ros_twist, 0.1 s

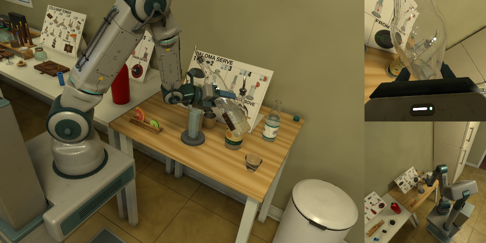R 539 -251 256, 77 -57 -29, -16 -61 77, 68. Base. Camera -302 -602 774, 69 44 -57, 57 -82 4

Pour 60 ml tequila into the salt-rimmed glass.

twist: {linear: {x: -0.051, y: -0.156, z: -0.160}, angular: {x: -0.35, y: 0.05, z: 0.10}}
gripper: {position: 0.052}
cmd_vel: {linear: {x: 0.000, y: 0.000}, angular: {z: 0.00}}
